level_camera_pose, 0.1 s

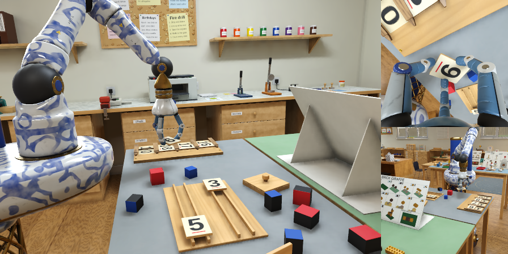R -98 260 940, 0 100 0, 71 0 -71, 49, tips 0 -29 145, 29 17 146, -29 17 146. Base. Camera 1118, -1 23 97, 100 4 0
R476565485500600500571500429049t500500500i500500500m500500500 B500500500

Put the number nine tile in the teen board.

R468565491500600500589500455034t500502499i490499497m510497498
